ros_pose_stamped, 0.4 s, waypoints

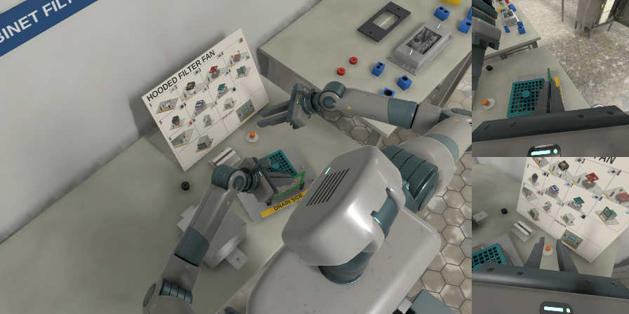R 560 -428 120, 66 40 -64, 52 -85 0, 31. L 355 -314 113, -24 -72 -65, -95 31 1, 4. Camera 16 247 1273, 37 -37 -85, -72 -70 -1
right_pose: {position: {x: 0.5598, y: -0.4283, z: 0.1202}, orientation: {x: -0.872, y: -0.244, z: -0.409, w: 0.117}}
right_gripper: {position: 0.0311}
left_pose: {position: {x: 0.3547, y: -0.3141, z: 0.1128}, orientation: {x: 0.534, y: -0.734, z: 0.244, w: 0.342}}
left_gripper: {position: 0.0045}

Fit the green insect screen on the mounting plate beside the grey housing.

left_pose: {position: {x: 0.3541, y: -0.3143, z: 0.1014}, orientation: {x: 0.533, y: -0.734, z: 0.243, w: 0.343}}
left_gripper: {position: 0.0001}
